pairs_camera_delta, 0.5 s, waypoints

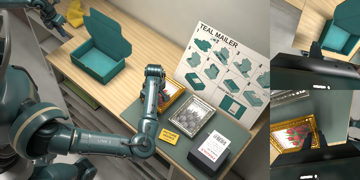R 75 55 1278, 1 59 81, -68 60 -42, 24. L -347 -272 1412, 27 52 81, 83 29 -47, 0. Base. Camera 1124, -1 -58 -81

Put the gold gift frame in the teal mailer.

R: position x=-49 y=+15 z=-77 rotation rx=-0.5 ry=-19.6 rz=-27.5 grip=-7 | L: position x=+0 y=+0 z=-1 grip=+1 | base forward=+0 left=+0 turn_left=+0.0
